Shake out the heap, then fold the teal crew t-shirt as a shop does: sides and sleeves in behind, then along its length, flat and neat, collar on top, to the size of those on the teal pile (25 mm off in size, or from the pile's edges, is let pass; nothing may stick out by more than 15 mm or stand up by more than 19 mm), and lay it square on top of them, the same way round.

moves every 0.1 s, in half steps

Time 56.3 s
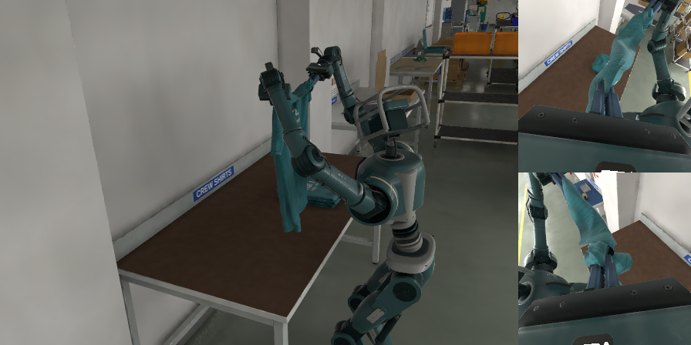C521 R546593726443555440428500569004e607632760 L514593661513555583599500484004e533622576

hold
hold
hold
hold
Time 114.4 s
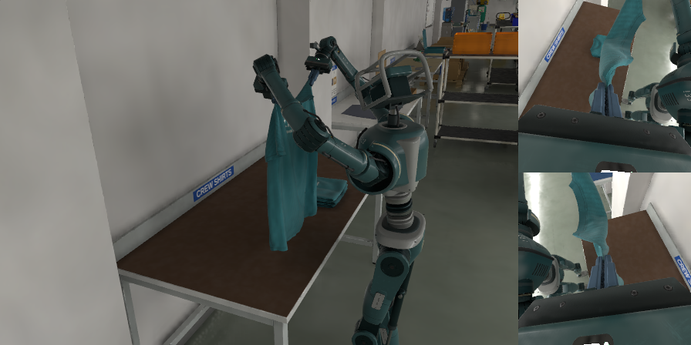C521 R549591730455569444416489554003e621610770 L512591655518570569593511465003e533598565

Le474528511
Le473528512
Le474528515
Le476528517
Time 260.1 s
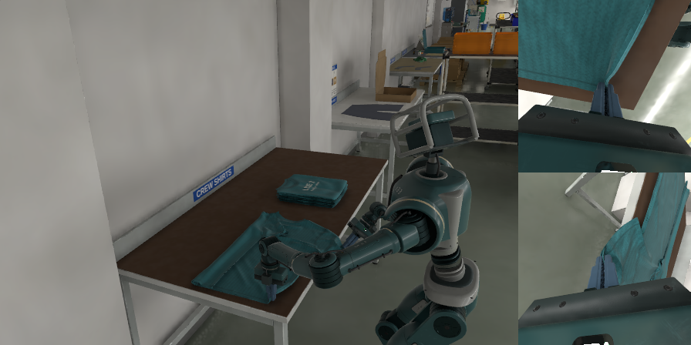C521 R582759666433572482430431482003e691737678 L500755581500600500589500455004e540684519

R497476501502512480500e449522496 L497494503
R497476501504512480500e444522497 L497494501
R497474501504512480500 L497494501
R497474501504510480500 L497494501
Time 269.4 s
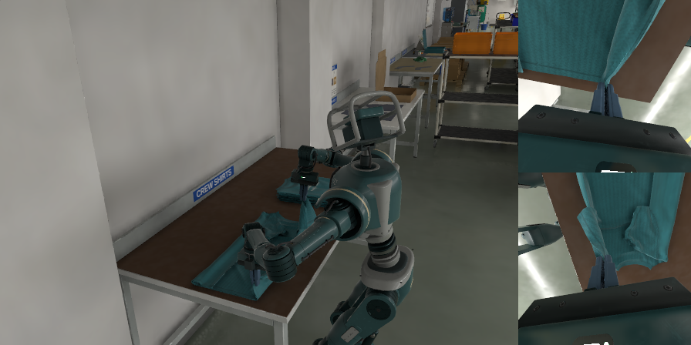C521 R538709688493600502407493535003e579682746 L486744589500600500589500455004e507676517

hold
hold
hold
hold
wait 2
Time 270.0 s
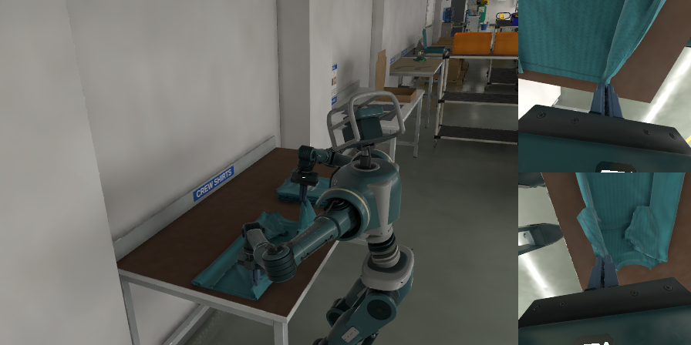C521 R538709688493600502407493535003e579682746 L486744589500600500589500455004e507676517

R482502509499500497500e501490503 L497500501499500497500
R465504518499502496500e501478504 L495502503497500495500
R457506522497502495500e499472502 L492502506498500493500
R460506521497502495500e497474501 L492502506498498493500
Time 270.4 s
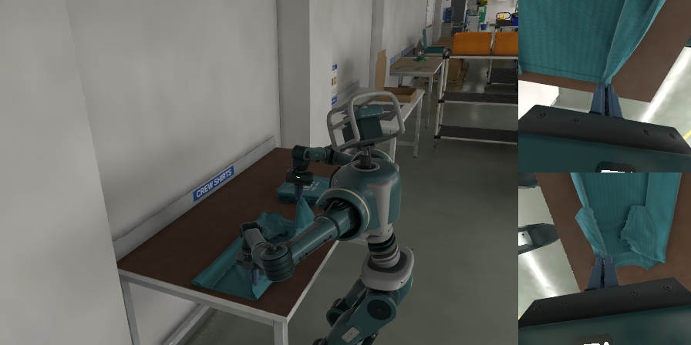C521 R532710691496600502407496536003e579678747 L485745589504600499589496455004e505677519

R460506521e497470501 L492502504495498494500
R458504520499502497500e490474497 L493502502495500494500
R458504520499502496500e489476496 L492502504497500495500
R460506521497502495500e489476496 L491502503497500495500
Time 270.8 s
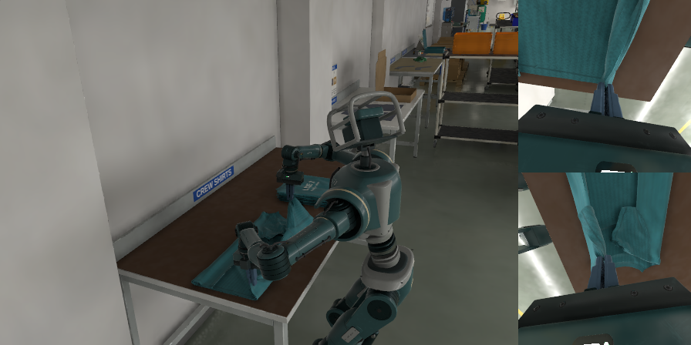C521 R524712696499600501407499537003e577673747 L484745590508600496589491455004e503678521

R462512520497502497500e489486494 L492500504496500492500
R467520517497502495500 L492504504496500492500
R471524514499502496500 L492504504495500494500
R470524516499502496500 L495504503496500492500
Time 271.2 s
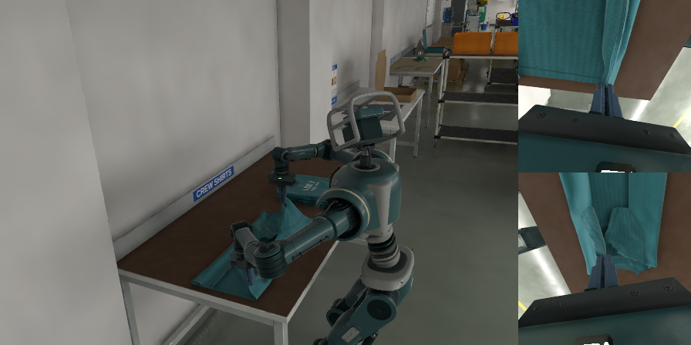C521 R516715700503600499408503539003e574672745 L482746591513599494589486456004e500679524

R468522515497502495500 L493504502498500493500
R470522516497502495500 L492504504498500493500
R471524514497502495500 L492504504495500494500
R470524516497502495500 L492504504495500494500
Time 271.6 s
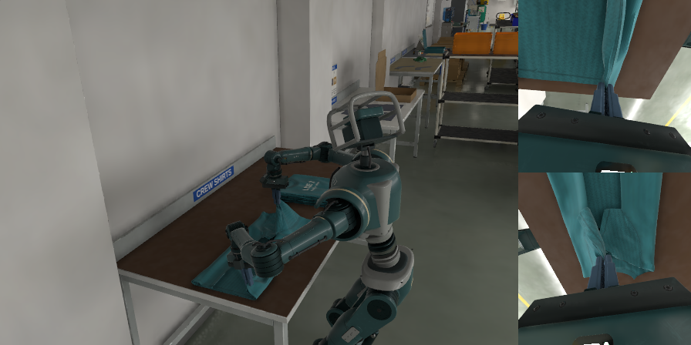C521 R511720703506600497408507540003e570674743 L481746592517598492588481456004e498679527

R468522515497502495500 L492504504498500493500
R471522514499502497500 L495504503498500493500
R476526511499502497500 L495506503496500492500
R480530510497502495500 L495508503496500492500
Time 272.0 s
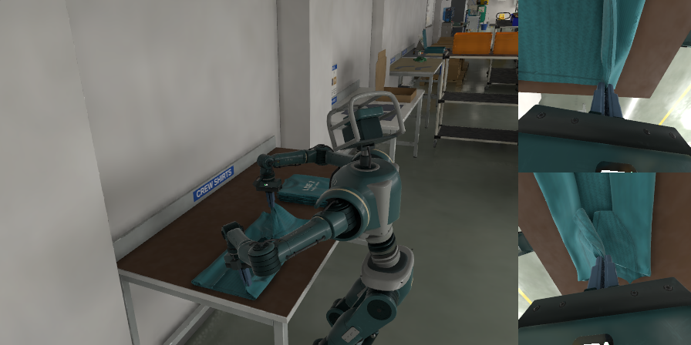C521 R504726706510599495409511541003e567676740 L479747592522597489587475457004e496680530

R480532510497502495500 L495508503495500494500
R481532509497502495500 L495508503495500494500
R482532509497502495500 L495508503498500493500
R482532509497502495500 L495508503498500493500
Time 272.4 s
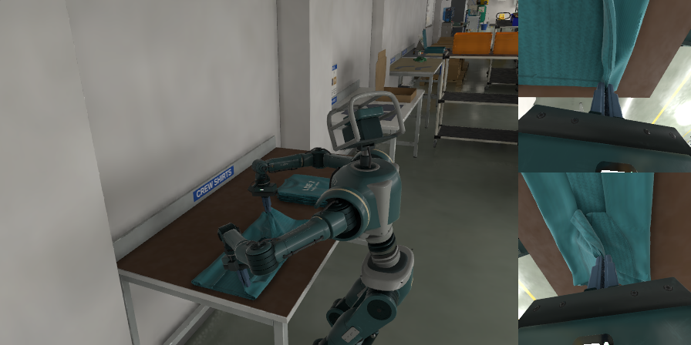C521 R500733708514599493411516542003e563679737 L478749593527595486585470457004e494682533

R481530509499502496500 L495506503496500492500
R481532509499502496500 L495506503496500492500
R480532510497502495500 L495508503497500495500
R482530509497502495500 L495508503497500495500
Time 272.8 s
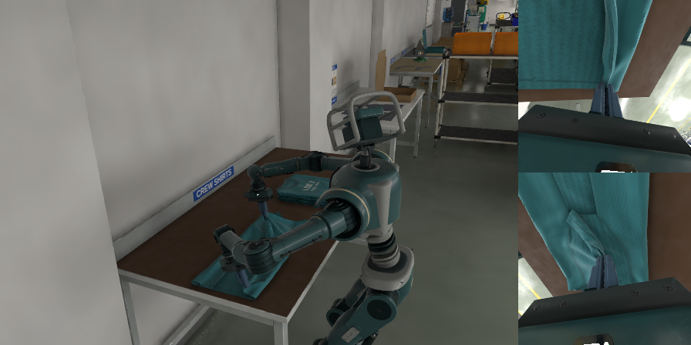C521 R496739710517598492412519543003e559682734 L477751593532594484584465458004e492683536

R490518505
hold
hold
hold
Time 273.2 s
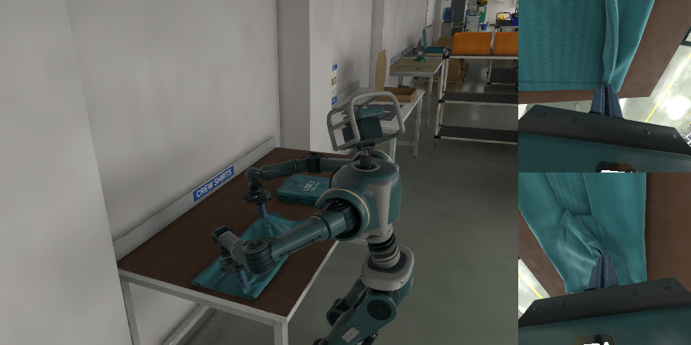C521 R495742711519598491412521543003e558683732 L477751594533593483583463458004e492683537

hold
R498506499497500497500 L497502501497500495500
R496514501496500492500 L495504503495500490500
R495520503497500491500 L495506503493500487500
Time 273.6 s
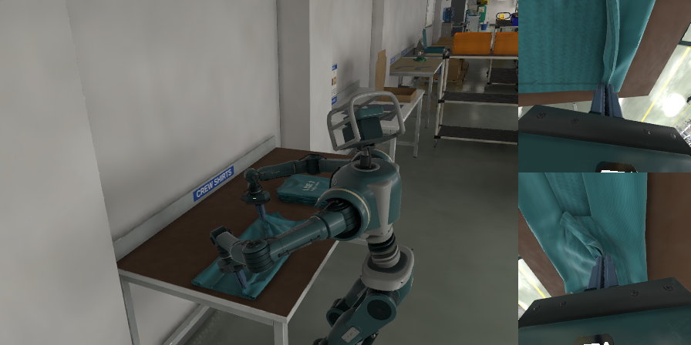C521 R494743711521597489413523543003e556684731 L476752594536591482582459459004e491684539

R495518503496500492500 L495506503493500487500
R496518501496500492500 L495504503493500487500
R495518503496500492500 L495504503495500488500
R495518503495500490500 L493504502495500488500
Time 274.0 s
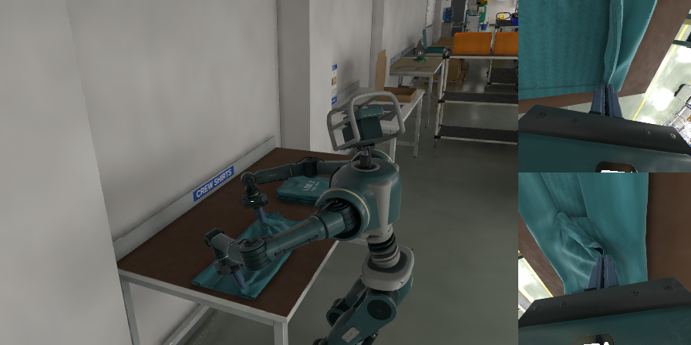C521 R493748712528595486415531542003e553685726 L475753594545586478577449461004e489686545

R495516503495500490500 L495504503493500487500
R495518503496500492500 L495504503493500489500
R496518501498500493500 L496504501495500490500
L497502501496500492500
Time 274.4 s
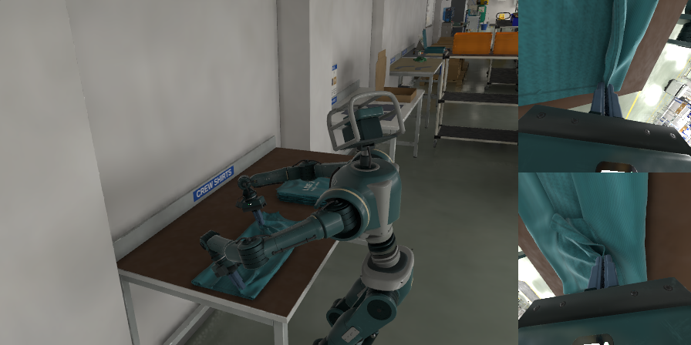C521 R492751712533593484417537541003e548687720 L474754595552581474573442464004e487687550

R500504500
hold
hold
R500500500498500499500
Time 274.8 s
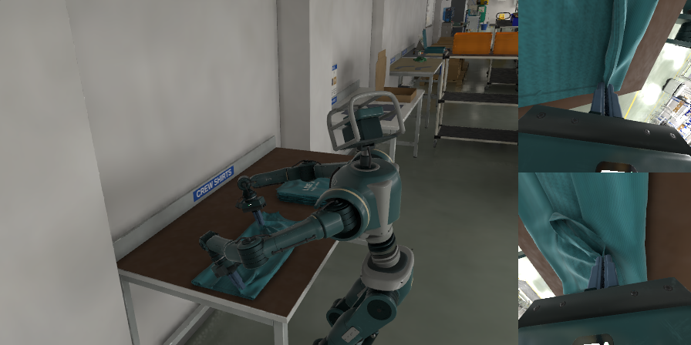C521 R492751712533593484417537541003e548687720 L474754595553581474572441464004e487688551

hold
hold
hold
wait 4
R493500502503500503500 L498502499
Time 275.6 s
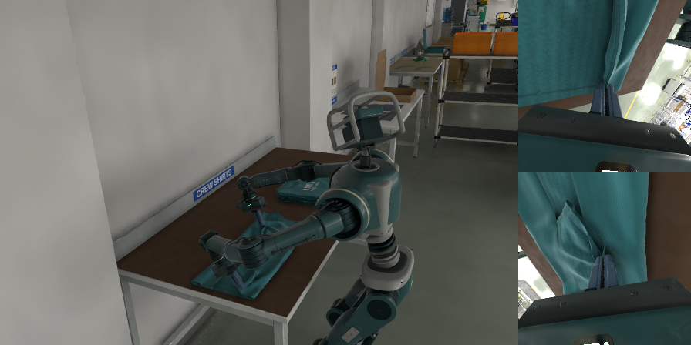C521 R492751712533593483417537541003e548687719 L473754595553581474572441464004e487688551

R488502505504500508510 L497502501500500500510
R490502505502500507506 L497500501500500500505
R496502505501500504509 L499496502500500500509
R499500502501500503500
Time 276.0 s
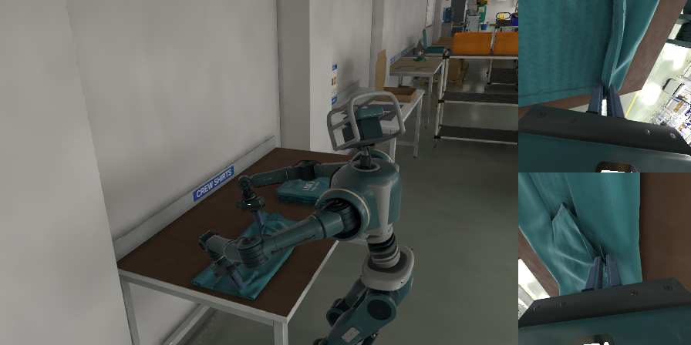C521 R491752713529594485415533542013e548687720 L473753595553581474572441464014e487688551

R500500500501500503513 L498496499500500500513
R498498499501500503500
R496498501503500503500 L497498501
R491500503503500505500 L490498505
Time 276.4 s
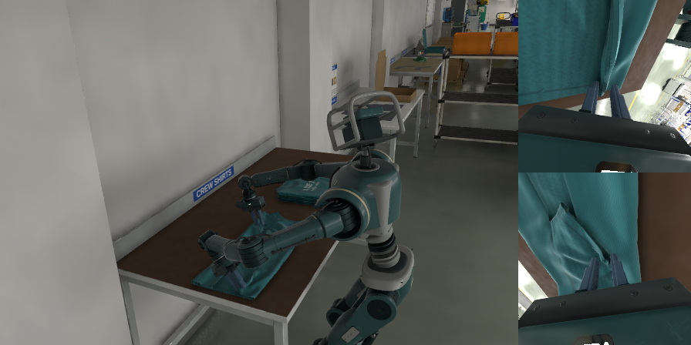C521 R490751713527595487415530542022e549687721 L473753595553581474572441464022e487687551

R486500506504500508500 L482498509
R482500509504500508500 L477500512
R482500509504500508500 L477500512
R481500509503500509500 L477500512
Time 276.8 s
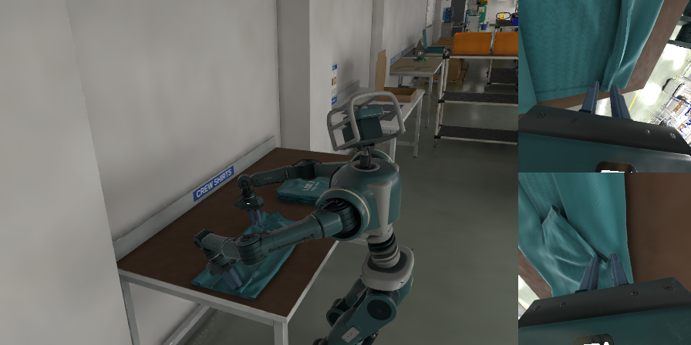C521 R486752715522597489413524543022e549686721 L468753598553581474572441464022e486688556

R481500509505500510500 L477500512
R481500509505502510500 L477500512
R483498507504500508505 L480498510501500503505
R489486503505500510500 L486488504507500513500
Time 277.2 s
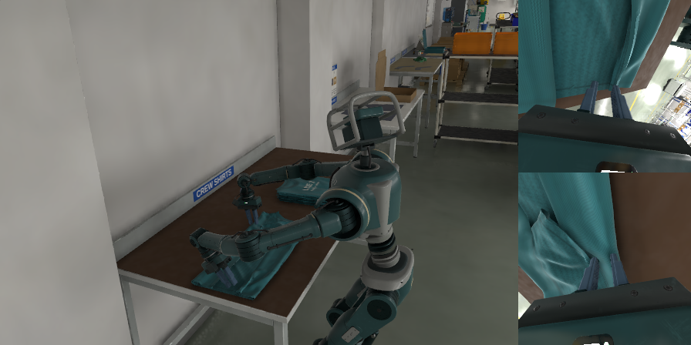C521 R482751717516598492412517544026e548685721 L463752600552582474573442463027e485688561

R495476496507500513509 L494476498510500522506
R500470494507500513500 L499468496512500527500
R498470493507500513505 L501466498514500528505
R497470495507500513500 L499468497514500528500
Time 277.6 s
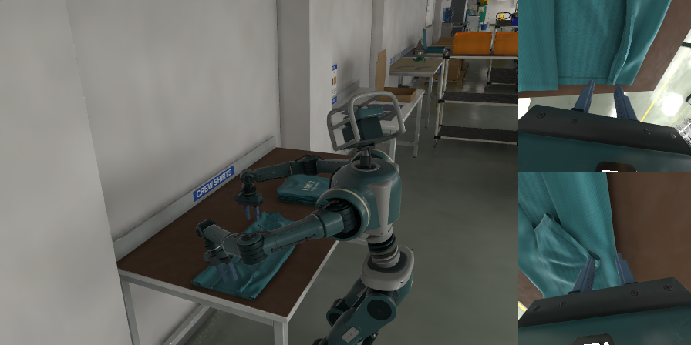C521 R482746716507600497411508544036e552683726 L463747599537591481582459459036e486683550

R498470493505500512504 L501468498514500528504
R498470493505500512500 L501466498514500528500
R498472493505500512500 L498468499513500525500
R499482496504500508500 L498480499508500515500
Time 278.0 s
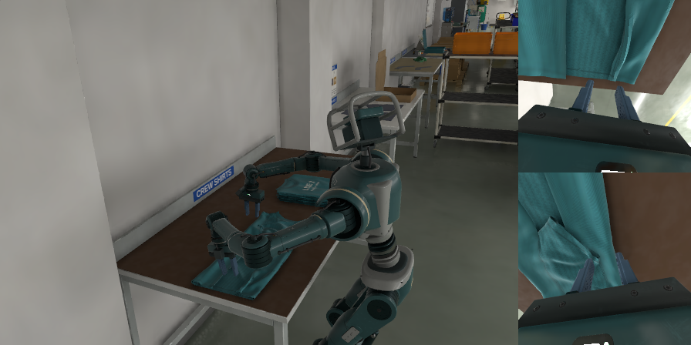C521 R481739714497600501410497544040e556680731 L463739599516598492588482456040e491679539

hold
hold
hold
L515516498503500505497
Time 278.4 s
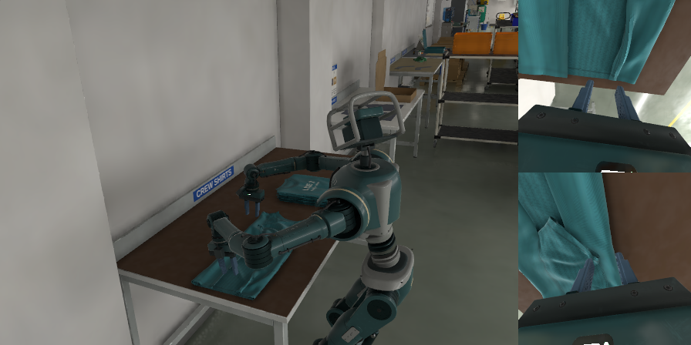C521 R481739714497600502410496544040e556680731 L463739599515599493588484456040e491678537

L528530498505500512493
L533536496506500514500e518498470
L532536498507500513497e517500472
L534534498508500513500
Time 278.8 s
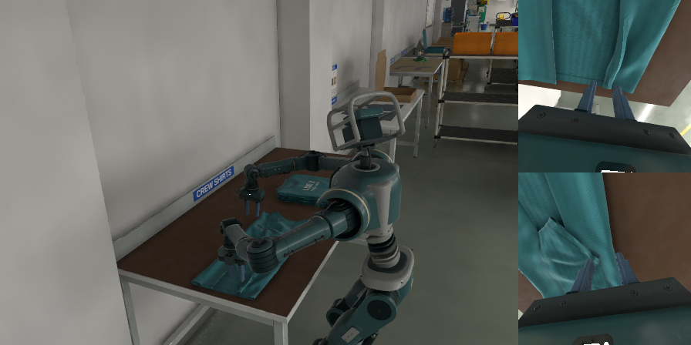C521 R481739714497600502410497544040e556680731 L470747599505600497589494455030e495679532

L532534498507500513500
L520528498504500508500
L508524500501500503500
L500518500
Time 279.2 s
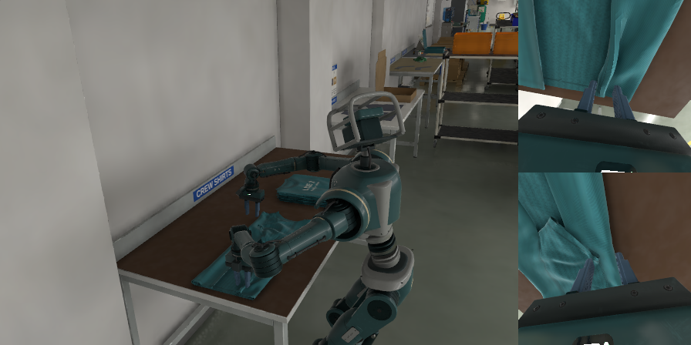C521 R481739714497600502410497544040e556680731 L474752598500600500589500455030e497681528

L500518500
L500518500
L500518500
L495512503
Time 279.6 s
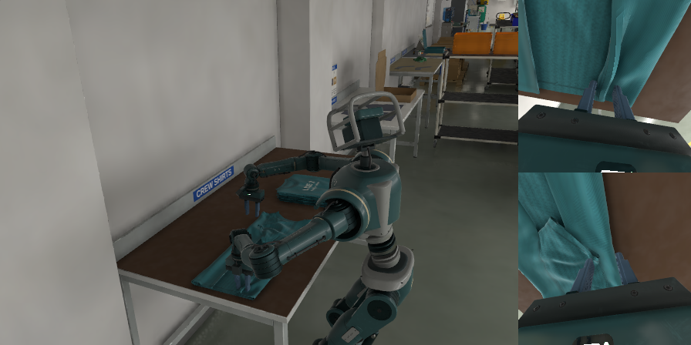C521 R481739714497600502410497544040e556680731 L474756598500600500590500455030e497682529

L487504507
L485500508
L483500507
L483500507
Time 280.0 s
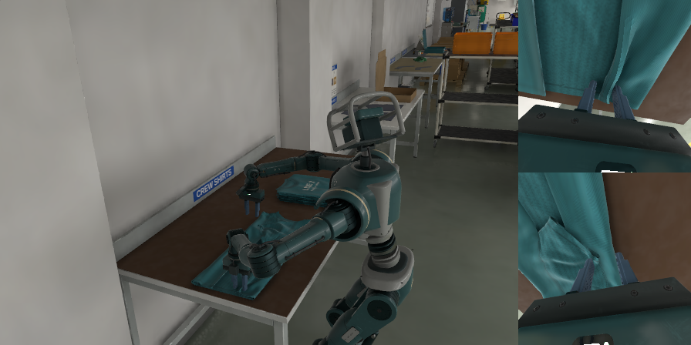C521 R481739714497600502410497544040e556680731 L470756600500600500590500456030e496683531

L485498508
L485498508
L485500508
L485500508
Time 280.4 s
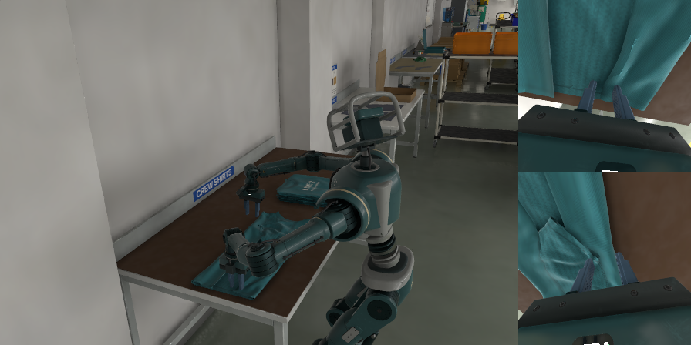C521 R481739714497600502410497544040e556680731 L467756602500600500590500455030e494683533

L485500508
L485500508
L483500507
L483500507
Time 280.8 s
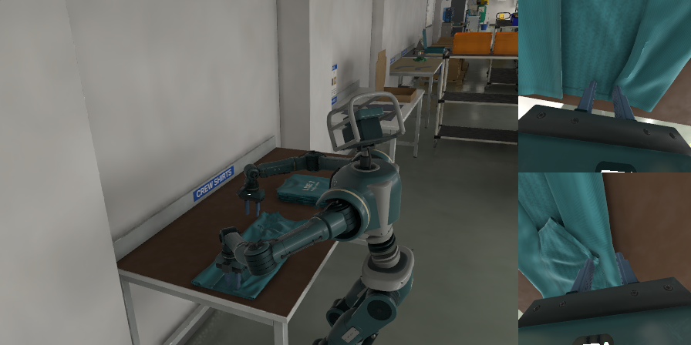C521 R481739714497600502410497544040e556680731 L464756603500600500590500455030e493684536

L485498508
L487488507
L490478505
L492472504
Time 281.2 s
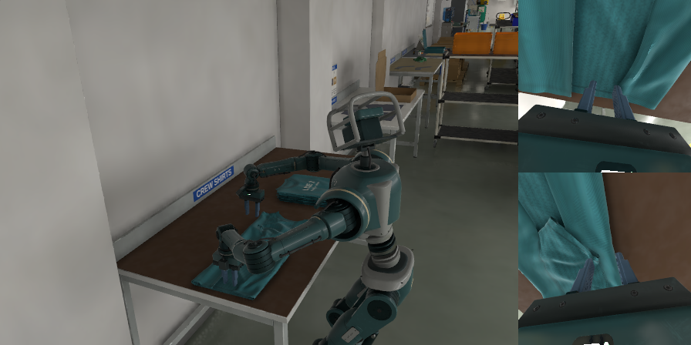C521 R481739714497600502410497544040e556680731 L461753604500600500590500455030e492683537

L492474504
L495482503
hold
hold
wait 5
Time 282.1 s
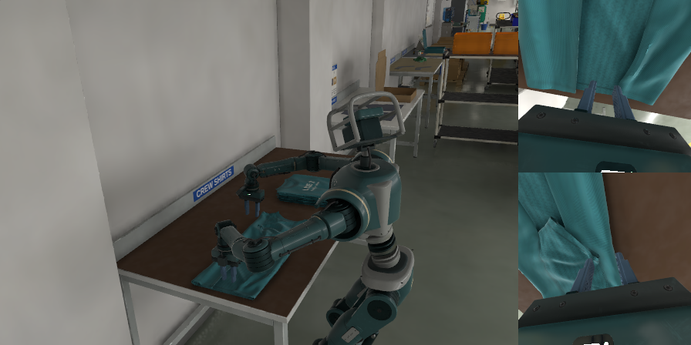C521 R481739714497600502410497544040e556680731 L461750605500600500590500455030e492682537

R496500501499516502500 L506500495502488501500
R492500504501530503500 L511498493503476499503
R491500503501536503500 L511496493503472499500
R491500503501536503500 L509496492503472499500
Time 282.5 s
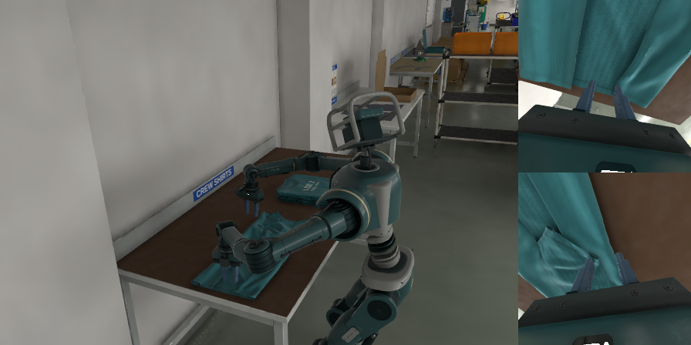C521 R480739715496600503419495559040e555680731 L462750604501600501595500468033e493682535

R491500501499536502500 L511496493503472499500
R493500502500536500503 L511496493503472499500
R492500504502536501500 L511496493503472499500
R492500504501536503500 L511496493503472499503
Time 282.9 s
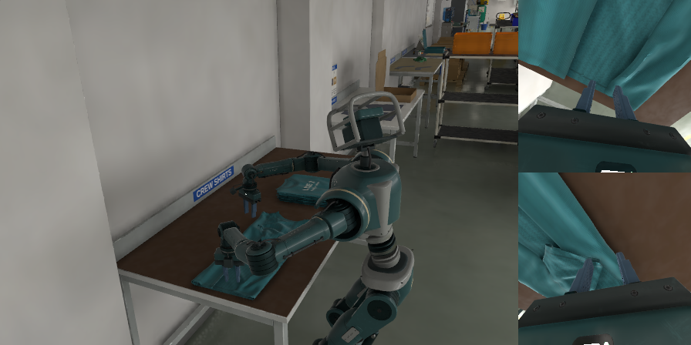C521 R478739715496600504438494578043e554680729 L464749602501600503599499488033e494682533

R491500503501536503500 L511496493502472501500
R491500503501536503500 L511496493502472501500
R493500502501536503500 L509496492503472499500
R493500502501536503500 L509496492503472499500e508492488
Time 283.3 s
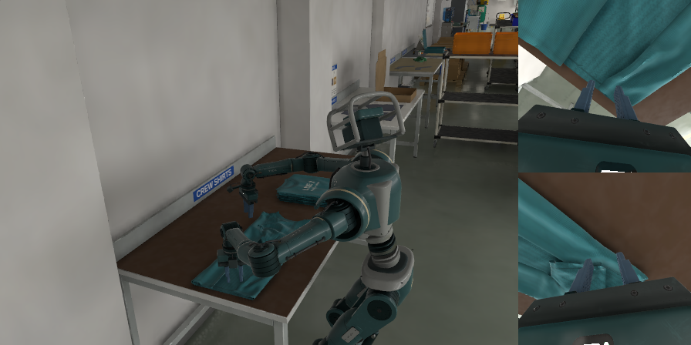C521 R477739716496600506462492592043e553680728 L467748601500600505600499510036e496681530

R492500504501536503500 L511496493503472499500e507492490
R492500504499536502500 L511496493503472499503e507494490
R493500502499536502500 L511498493501472498500
R491500501501536503500 L509496492503474499500
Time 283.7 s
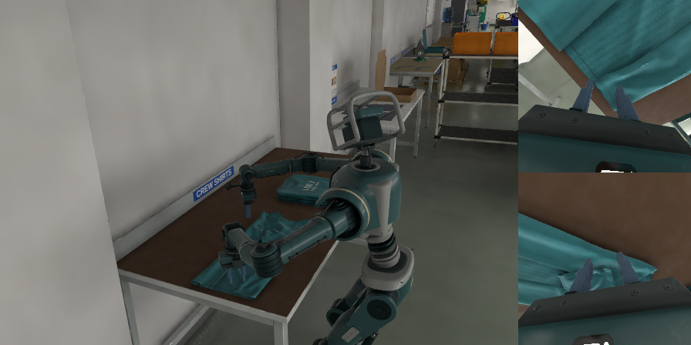C521 R475739716496600508488492599043e551680726 L469747599500600506595498530039e498680527

R491500503502536501500 L509496492503474499500
R492500504502536501503 L511496491503472499500
R492498504501536503500 L511496493503472499500
R492500504501536503500 L511496493503472499503
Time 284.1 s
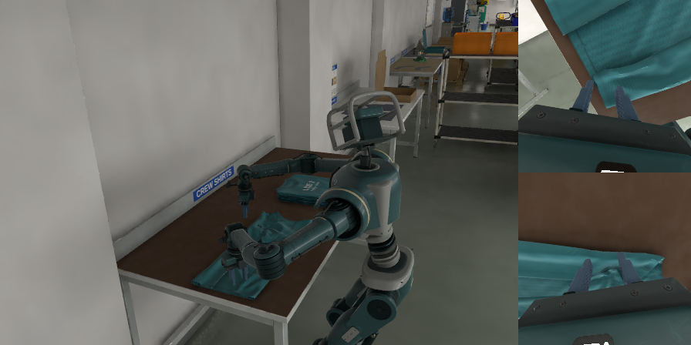C521 R473739717497599510515491598046e549680723 L471746597500600508587496549039e500679524

R493500502501536503500 L509496492503472499500
R493500502501536503500 L509496492503472499500
R493500502499536502500 L511496493503472499500
R492500504499536502500 L509496492500472500500
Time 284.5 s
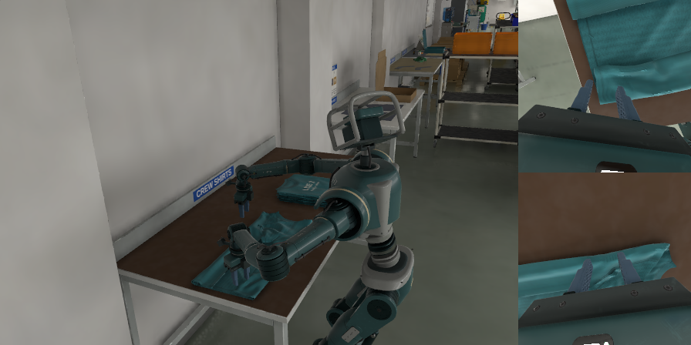C521 R472739718498599511541491591046e547680721 L473745596499599510575494566042e503679522

R493500502501536503500 L509496492500472500500
R493500502501534503500 L509496492503472499503
R491500501502534501500 L511496493503472499500
R491500503502536501500 L511496493503472499500
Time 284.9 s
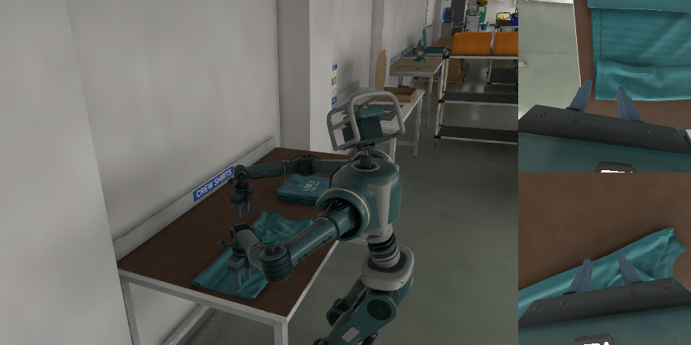C521 R470739718500599512563491577046e545680717 L475745594497599511560493580045e505678519

R492500504501536503500 L509496492503472499500
R495500503499534502500 L509496492503474499500
R496500501499522502500 L506498495
L503500499500496500500
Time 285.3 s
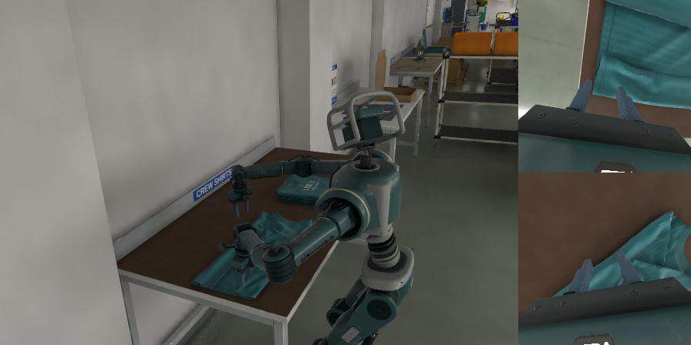C521 R469739719502599512579492561046e543679714 L477744593496599512545491589045e507677517

hold
hold
L500500500500500500500
L498500506 B499501501
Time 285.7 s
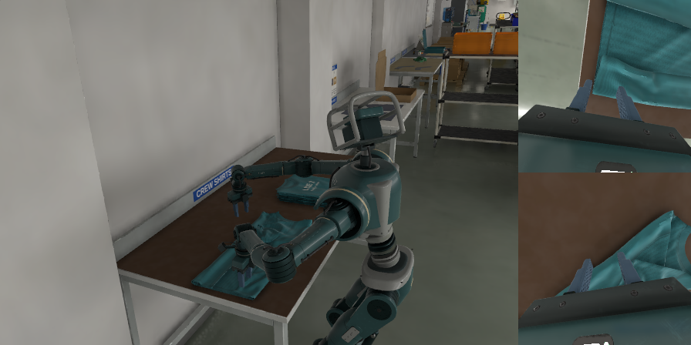C521 R469739719501599512579492560046e543679714 L477744593496599511545492589045e507677517

L495500515500502500500 B498503504
L495500523 B496505507
L494500532500504500500 B495507510
L491500541500504500500 B493509512
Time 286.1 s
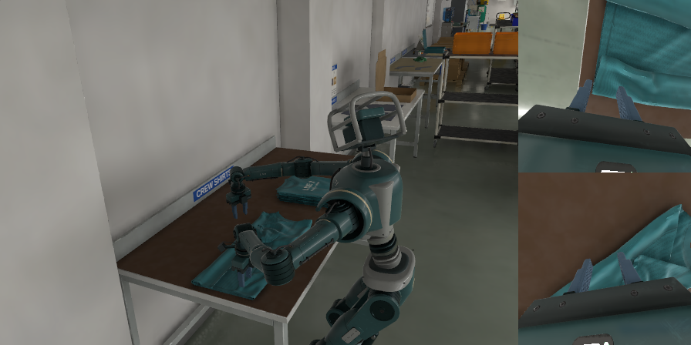C521 R467739713501599512578492562046e542679711 L477744593496599511545492589045e505679517

L489500549500506500500e468508536 B492510513
L490500553500506500500e463504543 B491511514
L489500555500506500500 B491512516
L488500557500506500500 B491512517
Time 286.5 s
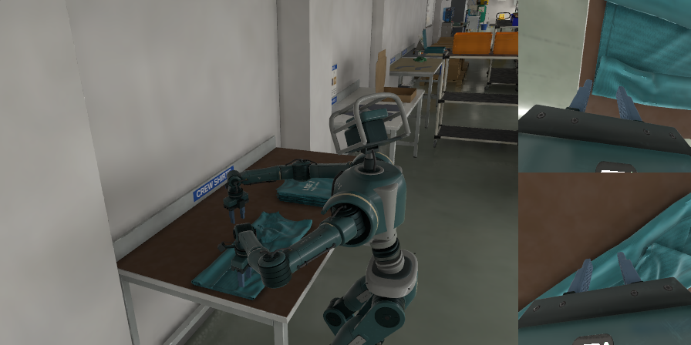C521 R464739701501599512575492566046e539679703 L476744593496599511545492589045e503681516

L488500557502508501500 B491512516
L489500555502506501500 B491512515
L490500551500506500500 B491511514
L492500546500506500500 B492509513
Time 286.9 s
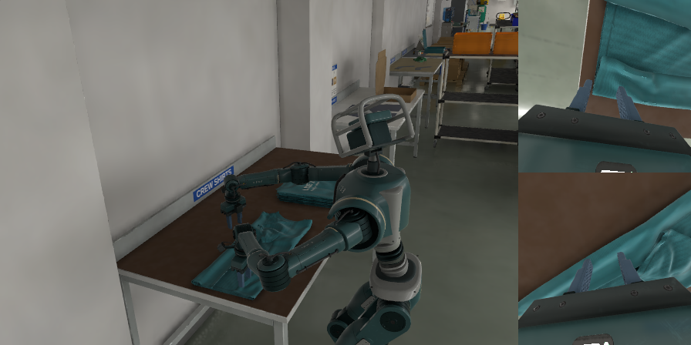C521 R462739689500599512572491569046e537679694 L476744593497599511545491589045e503683516

L492500537 B494508511
L494498532499502502500 B495506509
L495500522500502500500 B497505507
L498500512500502500500
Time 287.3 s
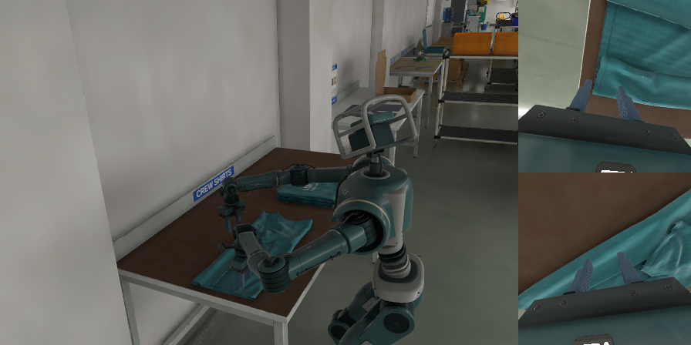C521 R461739683500599512570492571046e535679688 L477744593496599511545491589045e503684515

L500500506
L502500507 B500501502
L504500514500502500500 B500503505
L502500520500504500500 B500505508
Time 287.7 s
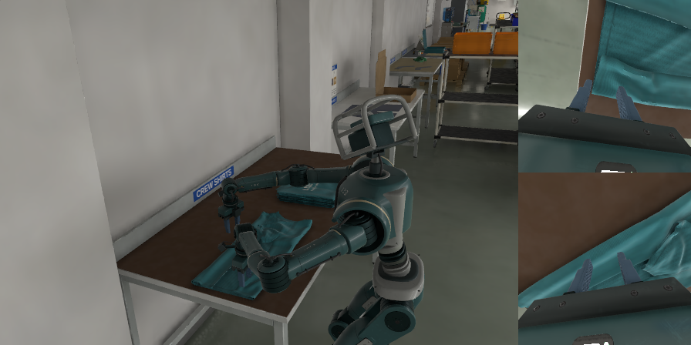C521 R460739681500599512570492571046e534679687 L477744593496599511545492589045e503684515

L504500526500504500500 B501506510
L506500535500506500500 B501507513
L506500542500506500500 B501508515
L507500544500506500500 B502509517
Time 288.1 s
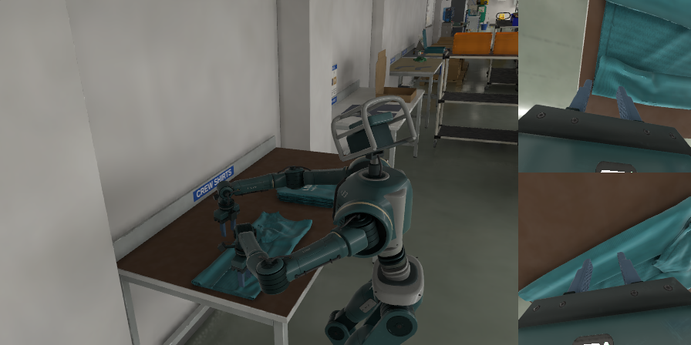C521 R456739673499599512567492574046e530679682 L477744593496599511545492589045e502685515

L510500549500508500500 B502510519
L510500555502508501500 B502512520
L511500560502508501500 B502512521
L510500562500508500500 B502513522
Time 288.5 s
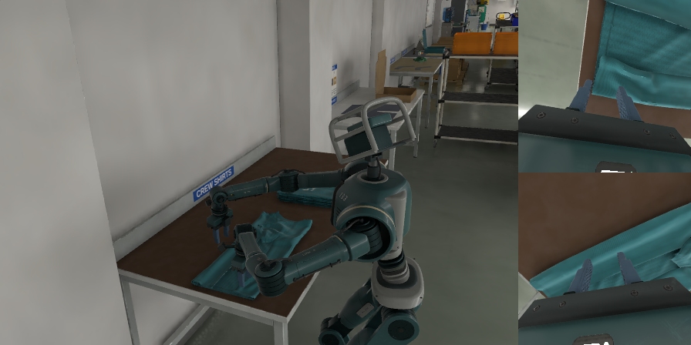C521 R450739660499599512563491577046e523679674 L477744593496599512545491589045e501686515

L511500564500510500500 B502513523
L511500564500510500500 B502513524
L512500562500510500500 B502513524
L512500562500510500500e486498557 B502513523
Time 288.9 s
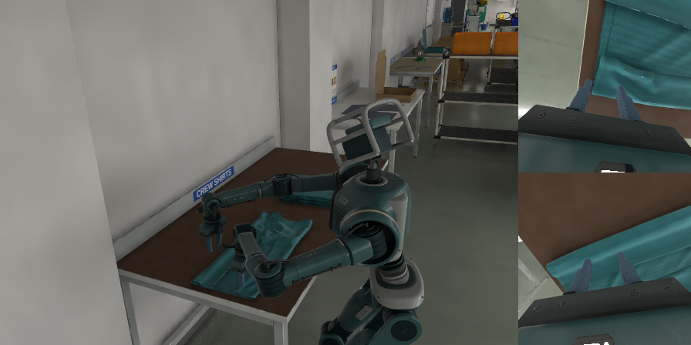C521 R443739645498599512557491582046e516679663 L477744593496599511545492589045e500687515

L511500564500510500500e487494555 B502513523
L510500562502508501500 B502513523
L509500557502508501500 B502512521
L510500554500508500500 B502511520
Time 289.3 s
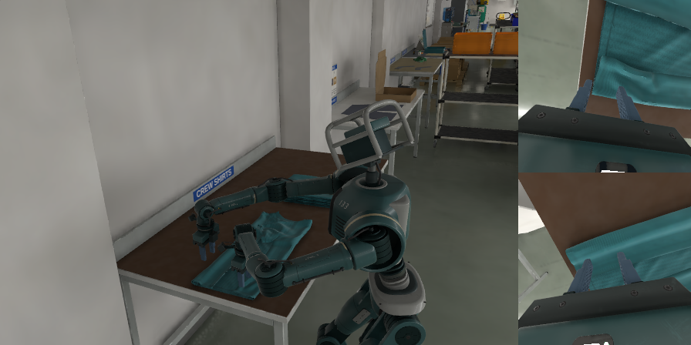C521 R438739627497599512551491586046e509679652 L477744593496599512545491589045e501687515

L510500549500508500500 B502510518
L509500545500506500500 B502509517
L506500540500504500500 B501508515
L504500533500504500500 B501507512
